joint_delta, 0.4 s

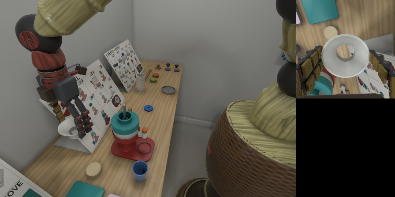R joints -13 32 21 72 -1 55 -62, 707 155 218, 1 -1 -100, 97 -26 1, 89. Torso joints 273. Base. Camera 412 451 574, 13 -81 -57, -98 -18 3

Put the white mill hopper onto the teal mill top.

R533367515613503512458489
